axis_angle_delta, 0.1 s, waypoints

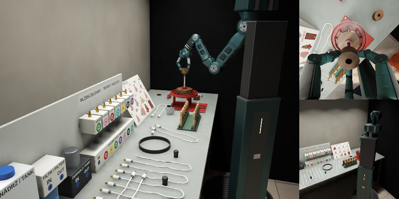R 388 297 308, 0 0 -100, -42 -91 0, 49, tips 0 -34 152, 28 16 152, -28 16 151. Base. Camera -1422 967 637, 94 -20 -29, -21 -98 -1

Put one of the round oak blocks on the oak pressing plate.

position: 0.0 0.0 -1.0; rotation: -0.20 0.30 0.93 0.6; gripper: 3.5; thumb: 0.0 1.5 -0.5; index: -2.0 -1.1 -0.8; middle: 1.9 -1.1 -0.8
base: 0.1 0.0 0.0
